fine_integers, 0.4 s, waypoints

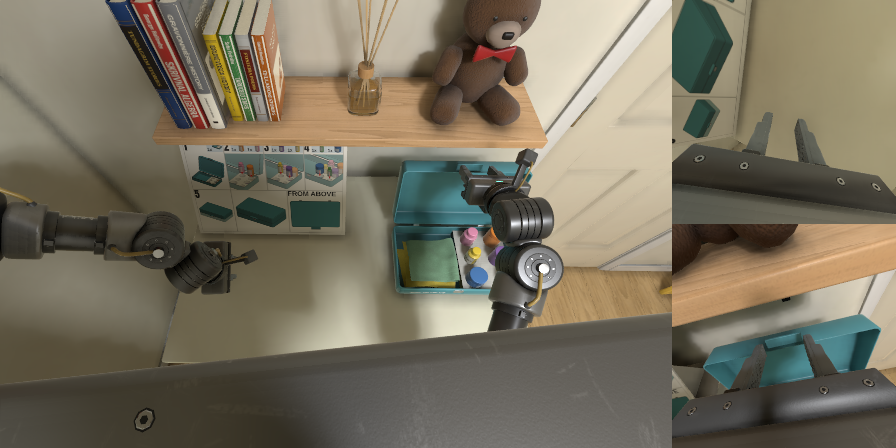R 537 -369 1060, 87 -12 -47, -13 -99 0, 53. L 435 221 886, 37 -4 -93, -93 7 -37, 32. Base. Head -6 60. Camera 116 -7 1620, 49 -5 -87, -10 -99 0
53672,-36875,105993,26331,-1783,15782,5299,43543,22100,88582,-19488,20972,-4125,3228,0,0,0,-1006,10521

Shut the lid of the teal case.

55410,-36691,105024,26334,-1807,15787,8199,43553,22122,88575,-19490,20972,-4127,3228,8,-2,-2,-999,10513
